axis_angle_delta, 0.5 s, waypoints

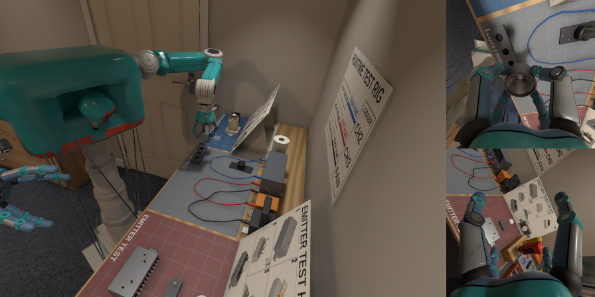R 465 -223 311, 60 72 -34, 79 -60 12, 126, tips 0 -73 123, 72 0 123, 0 72 123, -72 0 123. L 320 353 149, -1 -1 -100, 59 81 -1, 45, tips 0 29 123, 29 0 122, 0 -29 123, -29 0 122. Base. Camera 911 -223 664, -52 63 -58, 74 67 5

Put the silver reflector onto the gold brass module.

right position: 0.0 0.0 0.0
left position: -5.6 19.3 1.7; rotation: 0.01 0.02 1.00 6.8; gripper: 3.1; thumb: 0.0 -0.9 -0.3; index: -1.2 0.0 -0.4; middle: 0.0 1.3 -0.5; ring: 1.2 0.0 -0.4
base: 0.0 0.0 0.0
